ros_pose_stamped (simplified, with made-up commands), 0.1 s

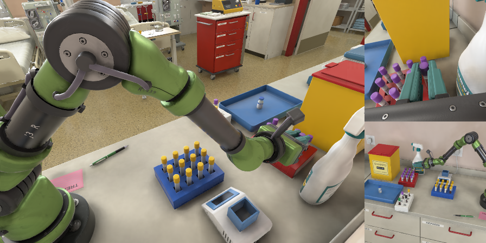R 614 -161 128, 95 0 -31, 0 -100 0, 15. Camera 184 -331 477, 37 70 -61, 86 -50 -5
pose: {position: {x: 0.6141, y: -0.1606, z: 0.1280}, orientation: {x: -0.808, y: 0.001, z: -0.589, w: 0.002}}
gripper: {position: 0.0148}

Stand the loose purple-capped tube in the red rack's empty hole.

pose: {position: {x: 0.6165, y: -0.1612, z: 0.1251}, orientation: {x: -0.808, y: 0.002, z: -0.590, w: 0.003}}
gripper: {position: 0.0108}
